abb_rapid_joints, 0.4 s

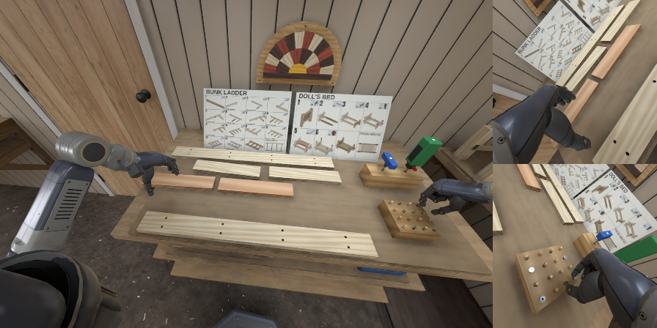R joints 67 78 -74 45 104 -76 -67, 537 -511 916, 0 0 -100, 78 63 0, 8, tips 15 30 125, 15 63 125, 6 43 74, -10 40 66, -22 39 60. L joints 81 58 -60 109 69 -89 -7, 439 347 977, -1 1 -100, -95 33 1, 86, tips 15 4 124, 21 -97 125, 4 -98 125, -12 -98 122, -28 -98 105. Torso joints 552. Base. Head 10 44. Camera 114 15 1418, 71 13 -69, 18 -98 0
T_ROB_R: MoveAbsJ [67.5,78.0,-74.4,45.2,104.3,-76.1,-66.9], vmax, fine, tool0;
T_ROB_R: g_MoveTo 8.1;
T_ROB_R: Set_thumb [15.3,30.0,124.6];
T_ROB_R: Set_index [15.3,62.7,125.2];
T_ROB_R: Set_middle [6.4,43.5,74.0];
T_ROB_R: Set_ring [-9.8,39.9,66.2];
T_ROB_R: Set_little [-21.7,38.9,59.5];
T_ROB_L: MoveAbsJ [81.0,58.1,-59.8,108.9,68.5,-88.7,-7.0], vmax, fine, tool0;
T_ROB_L: g_MoveTo 86.1;
T_ROB_L: Set_thumb [15.1,3.7,124.3];
T_ROB_L: Set_index [20.9,-97.1,125.4];
T_ROB_L: Set_middle [4.3,-97.8,125.4];
T_ROB_L: Set_ring [-12.2,-98.4,121.8];
T_ROB_L: Set_little [-27.6,-97.7,105.3];
Set_torso [552.3];
Set_base [0.0,0.0,0.0];
Set_head [10.4,43.7];

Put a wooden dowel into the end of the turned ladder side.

T_ROB_R: MoveAbsJ [58.6,78.7,-74.8,42.8,104.5,-73.6,-64.6], vmax, fine, tool0;
T_ROB_R: g_MoveTo 8.0;
T_ROB_R: Set_thumb [15.4,30.1,124.4];
T_ROB_R: Set_index [15.1,63.3,125.3];
T_ROB_R: Set_middle [6.3,43.2,73.2];
T_ROB_R: Set_ring [-9.9,39.9,66.3];
T_ROB_R: Set_little [-21.2,38.9,58.9];
T_ROB_L: MoveAbsJ [81.0,58.1,-59.8,108.9,68.6,-88.7,-6.9], vmax, fine, tool0;
T_ROB_L: Set_thumb [15.0,3.6,124.2];
T_ROB_L: Set_index [20.9,-97.3,125.2];
T_ROB_L: Set_middle [4.3,-98.2,125.3];
T_ROB_L: Set_ring [-12.2,-98.9,121.8];
T_ROB_L: Set_little [-27.5,-97.8,105.2];
Set_base [-17.8,-20.0,-3.3];
